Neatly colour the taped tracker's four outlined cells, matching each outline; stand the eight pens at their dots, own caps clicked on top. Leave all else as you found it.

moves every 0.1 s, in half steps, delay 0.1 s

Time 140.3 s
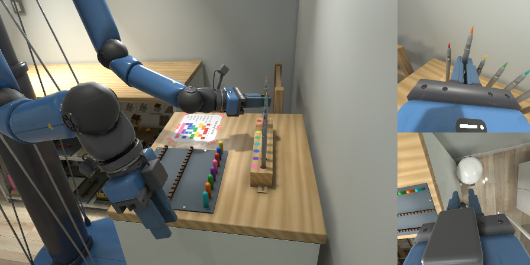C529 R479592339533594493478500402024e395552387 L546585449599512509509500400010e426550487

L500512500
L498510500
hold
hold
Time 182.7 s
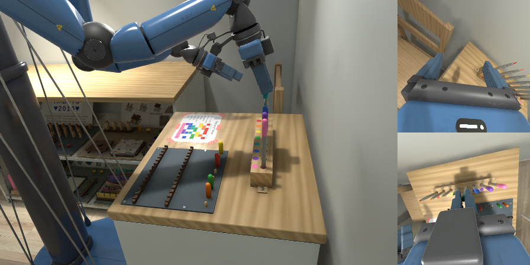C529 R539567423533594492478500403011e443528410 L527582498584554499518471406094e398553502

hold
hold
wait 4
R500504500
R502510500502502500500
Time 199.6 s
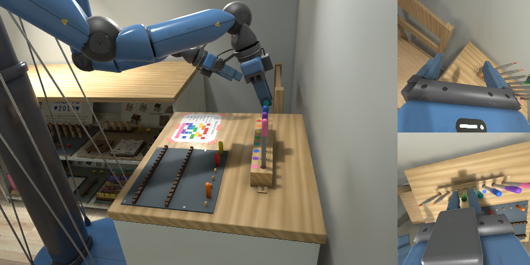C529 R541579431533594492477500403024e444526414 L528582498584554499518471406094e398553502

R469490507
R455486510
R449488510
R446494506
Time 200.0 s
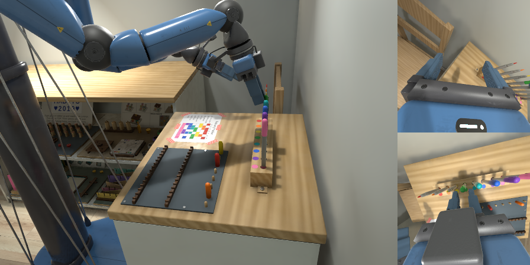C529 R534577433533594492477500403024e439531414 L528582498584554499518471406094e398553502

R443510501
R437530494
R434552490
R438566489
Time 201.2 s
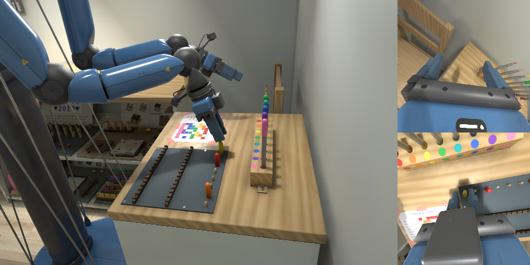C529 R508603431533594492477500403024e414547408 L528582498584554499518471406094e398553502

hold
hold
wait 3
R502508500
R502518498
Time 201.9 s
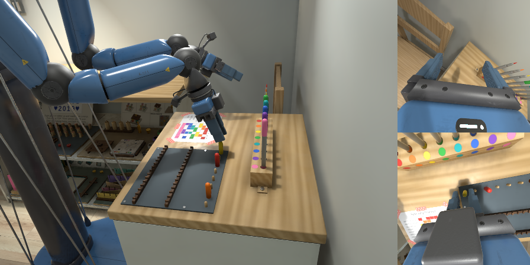C529 R508603431533594492477500403024e414547408 L528582498584554499518471406094e398553502

R502532498
R502540500
R500530500
R500516500500498500500
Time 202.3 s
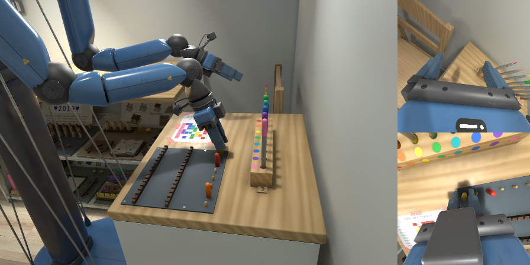C529 R509611431533594492477500403024e414546408 L528582498584554499518471406094e398553502

hold
hold
R500500500500500500476
R498500500
hold
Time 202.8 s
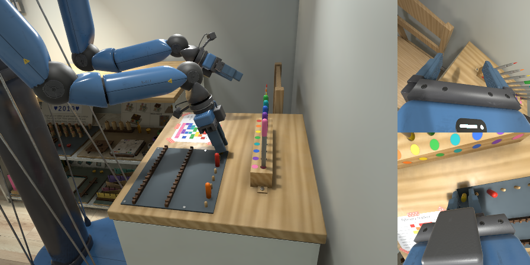C529 R509612431533594492478500402024e415546408 L527582498584554499518471406094e398553502

hold
hold
hold
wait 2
R500486500
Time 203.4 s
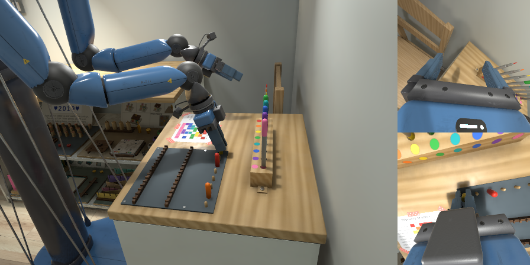C529 R508612431533594492478500402011e414546408 L527582498584554499518471406094e398553502

R500466500
R502436502
R505408503
R514398509
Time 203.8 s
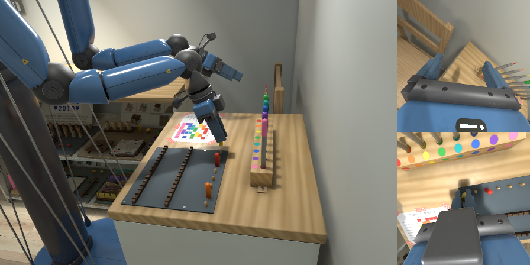C529 R509602431533594492478500402011e414547408 L528582498584554499518471406094e398553502

R526400515
R540402522
R549408528
R562418529
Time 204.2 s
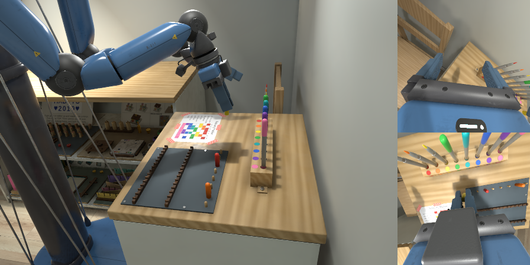C529 R516579435533594492478500402011e421543411 L527582498584554499518471406094e398553502

R572428527
R579448523
R582468516502498500500
R569486507
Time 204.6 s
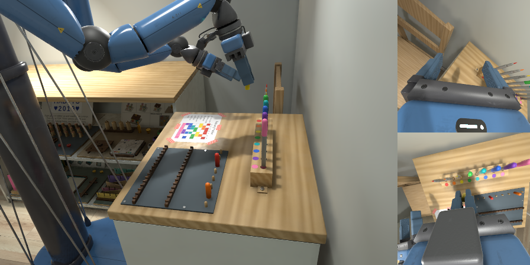C529 R532566441533594492478500402011e438531417 L527582498584554499518471406094e398553502

R551498499
R532508497
R516514498
R506512499
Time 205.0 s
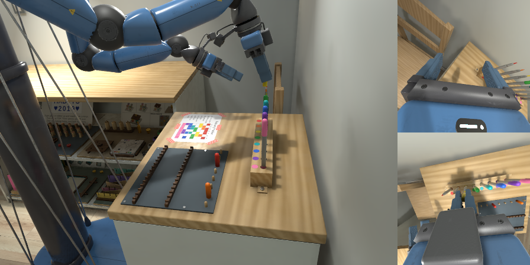C529 R542566441533594493479500402011e447521419 L528582498584554499518471406094e398553502

R500508498
hold
R500500500
hold
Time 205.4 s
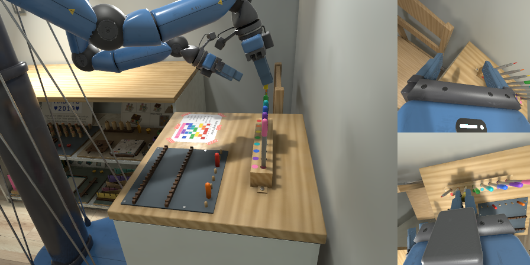C529 R542568440533594493479500402011e448521419 L527582498584554499518471406094e398553502

hold
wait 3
R500506498
R502512498498498500500
R502518498
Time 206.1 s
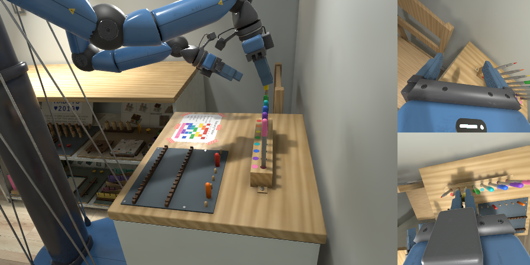C529 R543569440533594493479500402011e448520419 L528582498584554499518471406094e398553502

R500520500
R498522500
R500522500
R500516500
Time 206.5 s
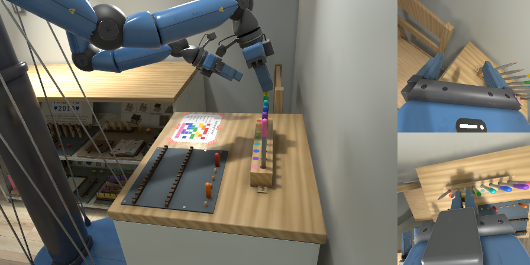C529 R543573440533594493480499402011e448520419 L528582498584554499518471406094e398553502

R500510500
hold
R498502500
hold
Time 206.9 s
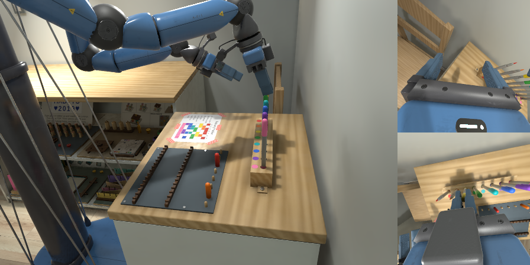C529 R543575440533594493480500402011e448520419 L528582498584554499518471406094e398553502

hold
R500506500
R500514500
R500518500
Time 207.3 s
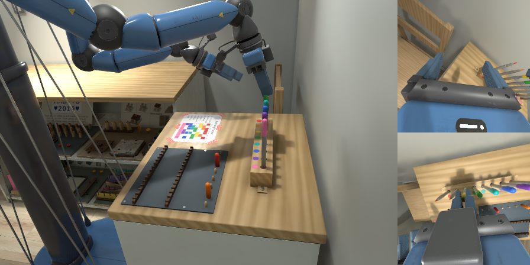C529 R543577440533594493480500402011e448521419 L527582498584554499518471406094e398553502

R500518500
R500518500
R500522500
R496528499
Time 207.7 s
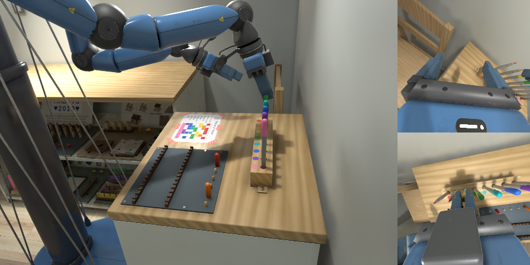C529 R543579441534594493480500402011e448520419 L527582498584554499518471406094e398553502

R495534497
R497536497
R497534497
R495522497
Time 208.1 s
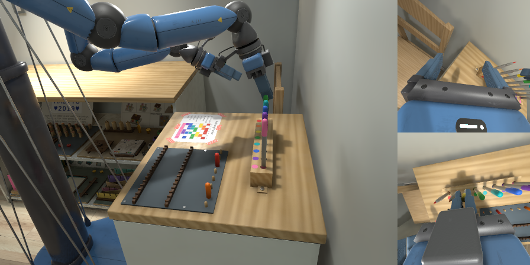C529 R543579441535593493480500402011e448520419 L527581498584554499518471406094e398553502

R495512497
R497500497
R500490498
R500486500
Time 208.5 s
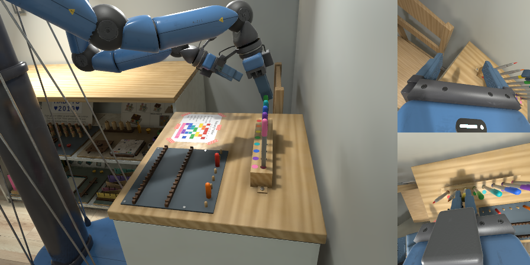C529 R543579440533594493480500402011e448521419 L528582498584554499518471406094e398554502

R498486500
hold
hold
hold
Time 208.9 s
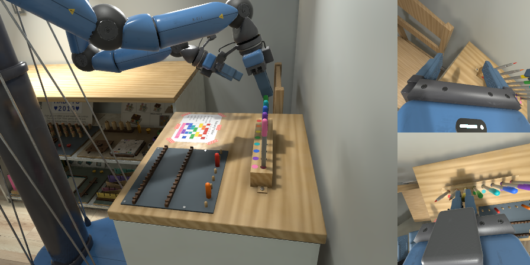C529 R543577440533594493480500402011e448521419 L527582498584554499518471406094e398553502

hold
hold
hold
hold
R500504500
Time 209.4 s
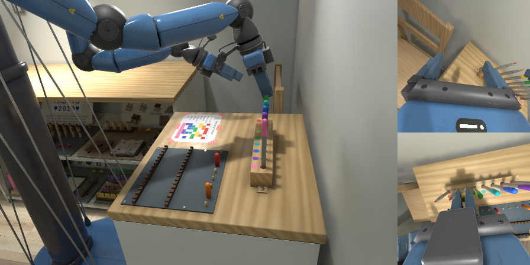C529 R543577440533594493480500402011e448521419 L528582498584554499518471406094e398553502

R500510500
R500510500
R500508500500500500513
hold
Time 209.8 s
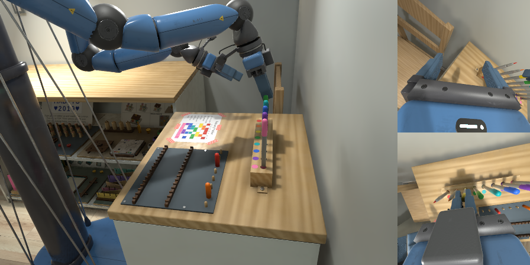C529 R543579440533594493480500402011e448520419 L528582498584554499518471406094e398553502

hold
hold
hold
hold
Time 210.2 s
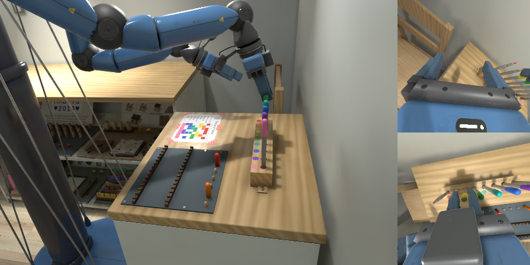C529 R543579440533594493480500402024e448520419 L527582498584554499518471406094e398553502

hold
hold
hold
R492498502
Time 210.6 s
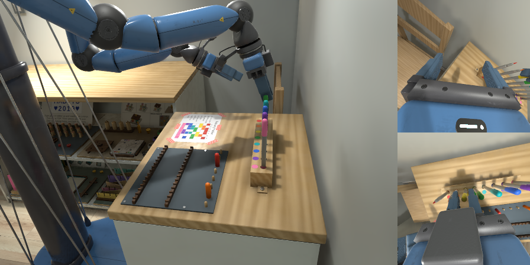C529 R543579440533594493480500402024e448520419 L528582498584554499518471406094e398553502

R482494504
R466490506
R450486507
R444486498
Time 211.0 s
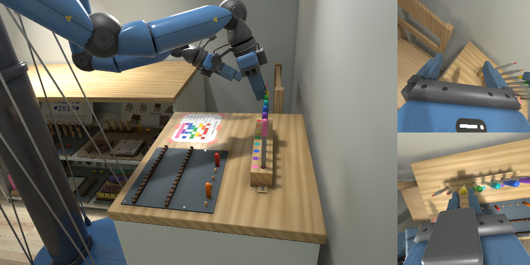C529 R537578441533594493480500402024e444524419 L528582498584554499518471406094e398553502

R447492481
R450506452
R450518425
R452528414500502500500
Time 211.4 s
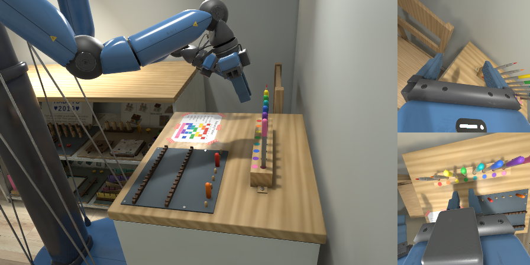C529 R526577434533594493480500402024e433535415 L527582498584554499518471406094e398553502

R451536413
R451538413
R452538414
R452538415
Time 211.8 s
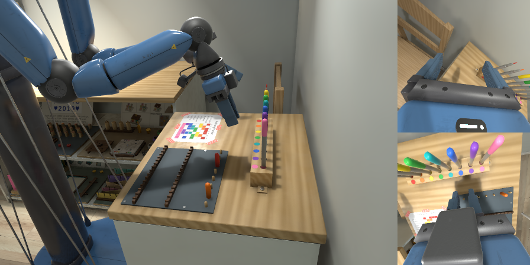C529 R515585415533594493479500402024e420544405 L528582498584554499518471406094e398553502

R452538414
R452538414500502500500
R452540416
R459540425
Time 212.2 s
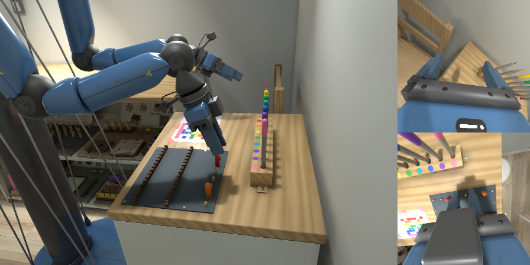C529 R504594396533594493478500402024e407550398 L528582498584554499518471406094e398553502

R465538438
R477532462
R490524482
R497516495
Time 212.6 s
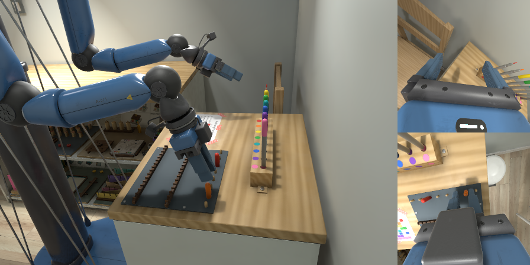C529 R498602384533594493478500402024e399552395 L527582498584554499518471406094e398553502

hold
R500502500
hold
hold
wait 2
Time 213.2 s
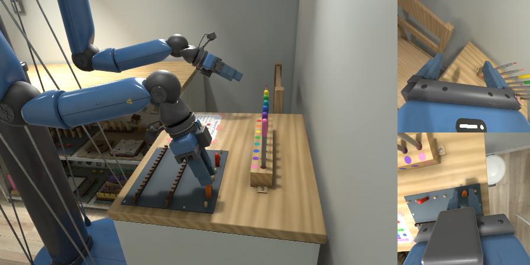C529 R498603384533594492478500402024e399552395 L528582498584554499518471406094e398553502

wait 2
R500508500
R502520500
R502532500
R500540500
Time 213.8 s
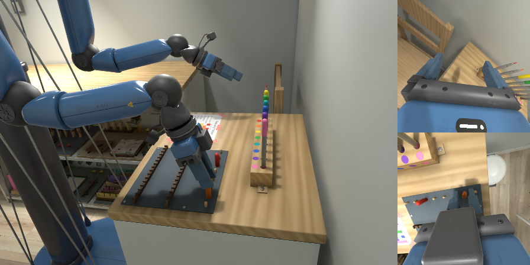C529 R498606384533594492478500402024e399552395 L527582498584554499518471406094e398553502

R500532500
R500518500
hold
hold
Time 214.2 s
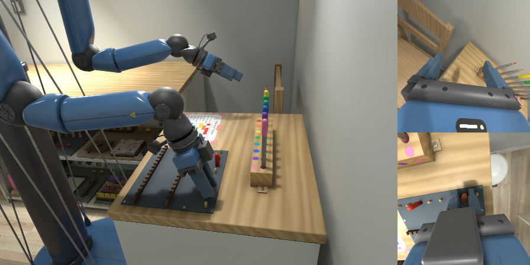C529 R498612384533594492478500402024e399552395 L528582498584554499518471406094e398553502

R498500500500500500476
hold
hold
R500498500
hold
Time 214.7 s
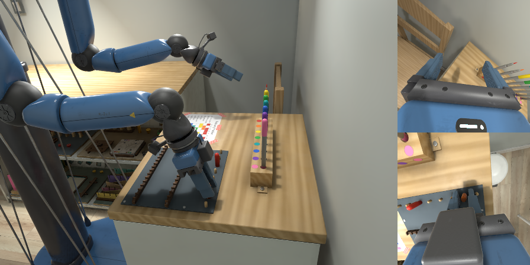C529 R498612384533594492478500402016e399552395 L527582498584554499518471406094e398553502

hold
hold
hold
R500488500
R500474500
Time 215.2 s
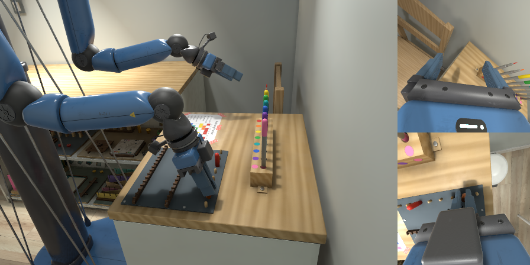C529 R498612384533594492478500402011e399552395 L528582498584554499518471406094e398553502

R500446502
R504422507
R512412524
R521412540
